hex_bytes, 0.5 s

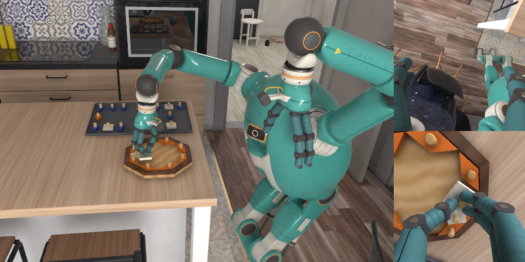R -155 630 1007, -5 100 -4, -65 -6 -75, 3, tips 0 -10 146, 12 9 146, -12 11 147. L 207 381 652, 0 100 0, -34 0 94, 126, tips 0 75 145, 12 -74 147, -12 -74 147. Base. Camera 702, 2 48 88, 100 -3 0

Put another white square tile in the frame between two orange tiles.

80D7F68F67FA7C4860FFF800800800800800800800800800800800800800800800000800800800800800800800800800800800800
